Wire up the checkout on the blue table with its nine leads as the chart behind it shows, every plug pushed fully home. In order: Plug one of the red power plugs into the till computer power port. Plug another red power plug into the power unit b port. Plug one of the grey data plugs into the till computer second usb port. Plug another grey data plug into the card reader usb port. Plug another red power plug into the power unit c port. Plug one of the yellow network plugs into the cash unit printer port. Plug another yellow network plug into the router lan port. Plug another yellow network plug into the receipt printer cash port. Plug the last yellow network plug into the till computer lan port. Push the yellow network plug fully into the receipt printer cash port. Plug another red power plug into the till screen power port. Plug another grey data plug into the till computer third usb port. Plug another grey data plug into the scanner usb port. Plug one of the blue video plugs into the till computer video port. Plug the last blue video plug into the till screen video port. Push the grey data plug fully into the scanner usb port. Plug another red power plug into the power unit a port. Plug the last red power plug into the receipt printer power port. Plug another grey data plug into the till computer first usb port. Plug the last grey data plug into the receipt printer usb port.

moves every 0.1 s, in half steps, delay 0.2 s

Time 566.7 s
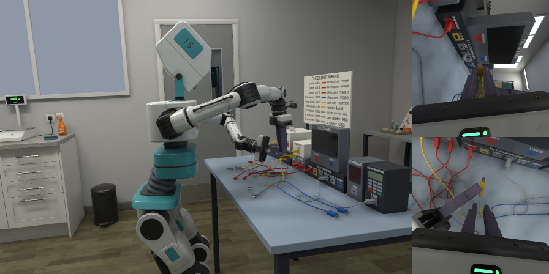C509 R585570573509600502526500403018e536501507 L600579582584517448520402501015e528539685

R447500404500502500500e455490399 L511516496534506505500
R446508402e450502403 L509514498536506505500
R446512402500502502500 L508514500536506505500
R448512402 L510516500536506505500e516430458
R448514402500502502500 L510514500536506505500
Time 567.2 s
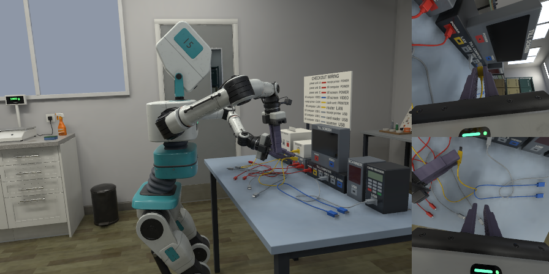C509 R572568547510599503524500403018e523500479 L602582581580534451523406473015e533525680

R448514402500504502500 L510514500536504505500
R448514402 L510514502534504505500
R449514406 L509514504534506505500e503450452
R452516411498502502500 L509514504536506505500e503464456
R459520421 L509512504536504503500e503470456
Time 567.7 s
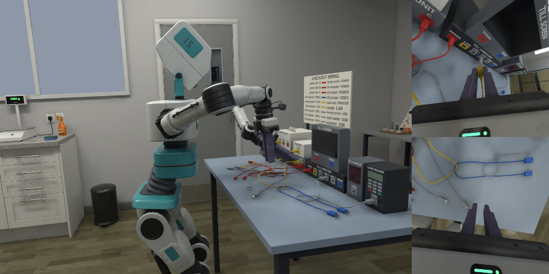C509 R559571523510599503522501402018e507506461 L605586581576550460525420446015e535511669

R467528441500502500500 L509512504534504503500e503474454
R479530461 L509514506534506505500e503480456
R489520482 L509514506534506505500e502486458
R497508495 L509512506536506505500e504494458
L511510506536504503500e506502460
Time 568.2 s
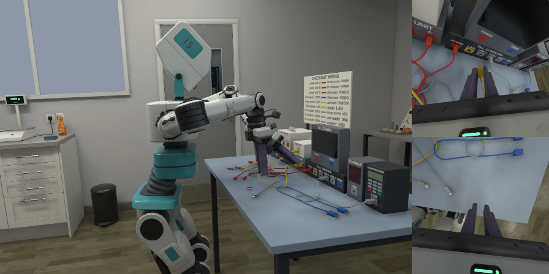C509 R549577503511599503521501402018e489517449 L607590583572566477523446419015e536502655

L509512506534506503500e507508463
L509512508534506505500e507512467
L511510508534506505500e509520467
L509510506536506503500e509526465
L511512506534506503500
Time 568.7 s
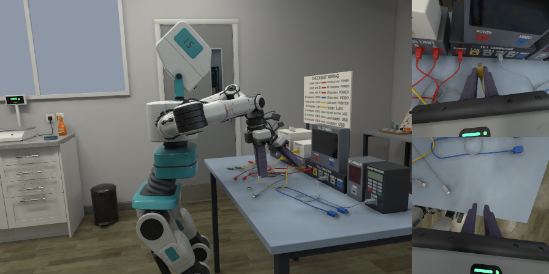C509 R549578503510599502521500402018e489517449 L610592585568573494521473406015e538503647

L521520506524504503500
L533528509516502501500e509538477
L539536508e512554490
R500500500 L539534508
L524520505
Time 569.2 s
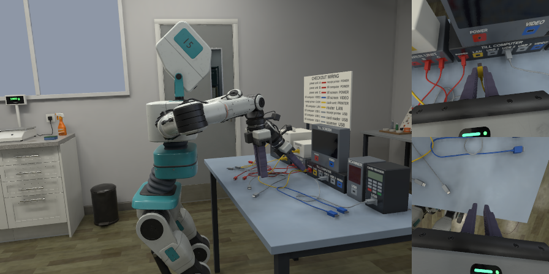C509 R549578503510599502520500402018e489517449 L615597587566575511517499402015e540511638

hold
hold
hold
L509498504502502488500e503512505
L517498505504502480500e502518509
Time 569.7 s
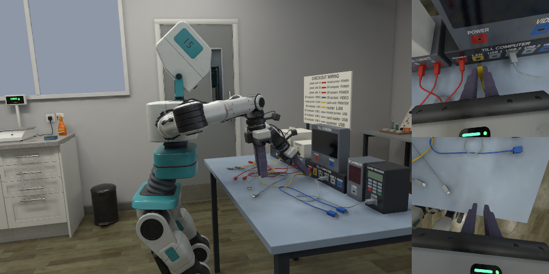C509 R549578503510599502521500402018e489517449 L620602588566574511517500401015e541517637

L515498505501502484500e503516507
L512498502
L512500500
L518500502
L527502505500500500500
